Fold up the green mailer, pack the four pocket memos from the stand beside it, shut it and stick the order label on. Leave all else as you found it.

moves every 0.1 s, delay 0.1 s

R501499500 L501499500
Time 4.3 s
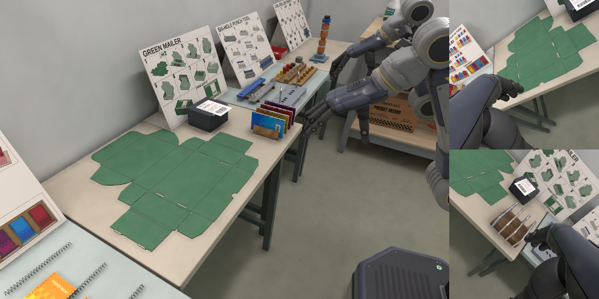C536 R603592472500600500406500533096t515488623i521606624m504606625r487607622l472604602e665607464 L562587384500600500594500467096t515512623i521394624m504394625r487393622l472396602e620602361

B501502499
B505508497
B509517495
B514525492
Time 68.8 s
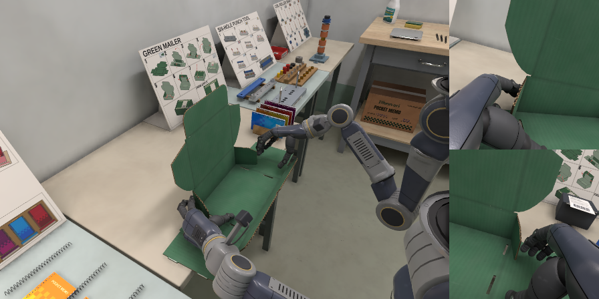C536 R539640433459588476420478556062t515508624i521584625m504586625r487586622l473584611e621652390 L491646383518548586591525467096t525513623i523400626m506394625r490460566l477462560e571652296

R525503519 Lt471490499l499500500
R517503513 Lt472491499i501504501
R512504504 Lt473491499
R506505492 Lt474491499i501503500
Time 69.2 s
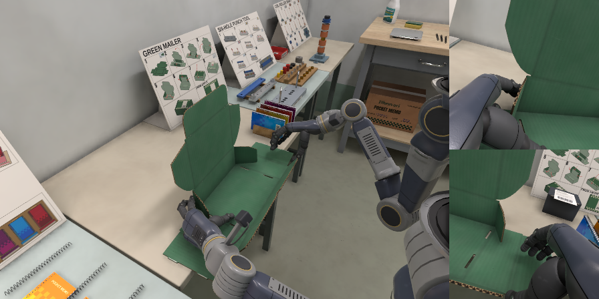C536 R550641439458588476420477556062t515508624i521585625m504586625r487586622l473584611e622652389 L491646383519548586591525466096t525513623i523400626m506394625r490460566l477462560e571652296

R498506481
R492505480 Lt474492499i501504501
R490503489
R485498500
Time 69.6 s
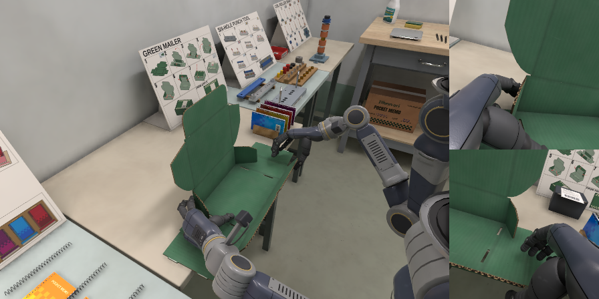C536 R549643432459588476420478556062t515508624i521585625m504586625r487586622l473584611e626652383 L491646383519548586591526466096t526513623i523400626m506394625r490460566l477462560e571652296

R478491509 Lt475493500i501505501
R474489510 Li500506502
R475493504 Lt477494500i500507502
R476499496t500502500 Li500506501l499500501
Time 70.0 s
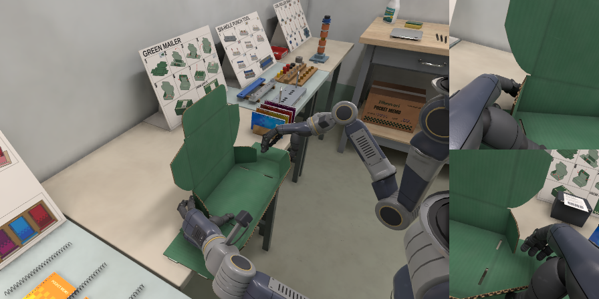C536 R540639435459588476420478556064t515506624i521585625m504586625r487586622l473584611e621652390 L491646383518548586591526466096t526513623i523399626m506394625r490460566l477462559e571652296

R475505487t500503500 Lt473493499i500506501
R474508480 Li501504501
R476507474 Lt474494499
R478505472t502502500 Lt471494498i501505501
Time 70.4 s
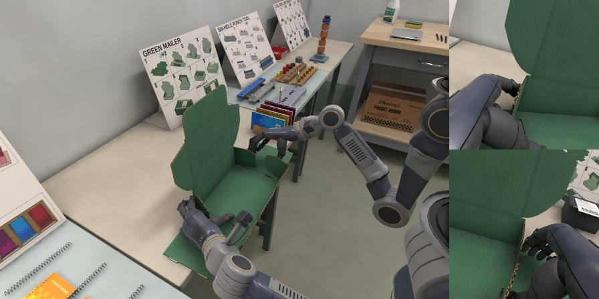C536 R529641428459588476420478556062t513508624i521585625m504586625r487586622l473584611e619652392 L491646383518548586591526466096t526513623i523400626m506394625r490460566l477462560e571652296

R481503472
R487502479t503501500 Li501504501
R495501492t502499500 Li500505501
R504500509 Lt472494498
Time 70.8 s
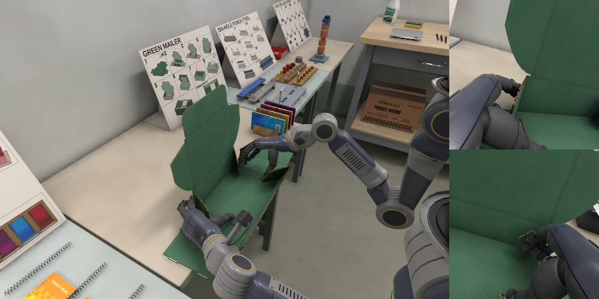C536 R523642418459588476420478556060t515510624i521585625m504586625r487586622l473584611e619652392 L491646383518548586591526467096t526513623i523400626m506394625r490460566l477462560e571652296

R514499526 Lt473494499
R521498536t500498500 Li501506502
R523498539t500498501 Lt474495499i501507502
R518499530 Li501505501
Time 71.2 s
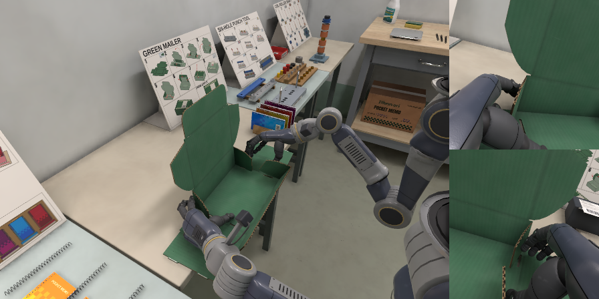C536 R529641429459588476420478556061t516509624i521585625m504586625r487586622l473584611e619652392 L491646383518548586591526467096t526513623i523399626m506394625r490460566l477462560e571652296

R508500515t499500500
Rl500499500 Lt473495499i501504501
Rl499504499
Lt475496499
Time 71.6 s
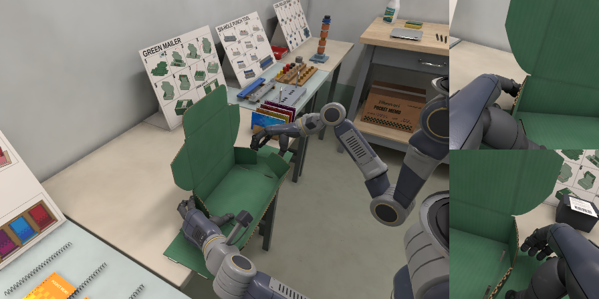C536 R533640434459588476420478556062t515509624i521585625m504586625r487586622l474582611e618652393 L491646383518548586591526467096t526513623i523400626m506394625r490460566l477462560e571652296

R500500501 Lt472495498i500504500
R501500501501500501500t500504500i500496500m500496500r500496500l499502499 Lt479493501i500503501m500504500l500500501
R509499502504499507500t500505500i500495500m500495500r500495500l500500499 Lt486494501i500499500m500505500l501499500
R519499501507497512500t500505500i500495500m500495500r500495500l500500499 Lt488495501i501498500m500505500
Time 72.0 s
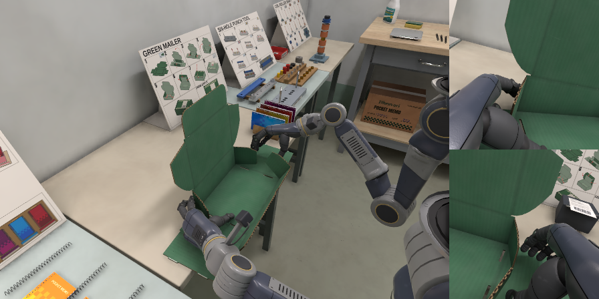C536 R533640434457587477420475555058t515510624i521583625m504584625r487584622l473585610e619652393 L491646383518548586591526466096t526513623i523399626m506396625r490459566l478462560e571652296

R524500501509497515500i500499500m500499500l499498499 Lt488495501i501499500m500504500
R523501500510496516500t500509499i500495500m500498500 Lt487494502m500501500
R523503499510496516500t500502500i500498500m500499500l499500498 Lt487487503i501504501m500503500r500500499l500500499
R524505499510497515500t500507500i500495500m500497500l500500499 Lr500500498l500500498
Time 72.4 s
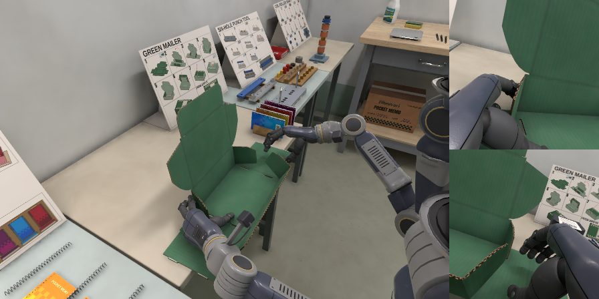C536 R543639434439578487426450545047t515517624i521578625m504580625r487580622l473582610e629651378 L491646383517549586590528466096t529512623i522395625m506400625r490459566l479461559e571652296

R524507498509497515500t500496500i500502500m500499500e511490464 Lr500500497l499500498
R524509497509496515500 Lt487492502i501504502m500502501r500500497l499500498
R525511495510496515500 Ll499500498
R526512495510496516500t500498500 Lm500501500r500499498
